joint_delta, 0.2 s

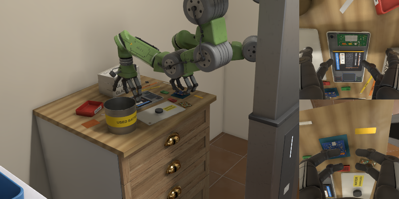R joints -30 -38 72 69 47 -130 -96, 364 -33 924, -1 0 -100, -99 12 1, 30, tips 18 -25 132, 18 21 129, -18 21 129, -18 -21 129. L joints -3 -11 67 48 47 -130 -138, 516 176 951, 1 0 -100, 99 -14 1, 126, tips 19 90 138, 18 -90 139, -18 -48 149, -18 40 146. Torso joints 807. Base. Camera -632 1231 1628, 63 -65 -41, -74 -67 -6

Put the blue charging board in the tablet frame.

R541555468480498501393511t500492499i500512502m500512502r500488502 Li500500500m500500500r500500500 B500500500
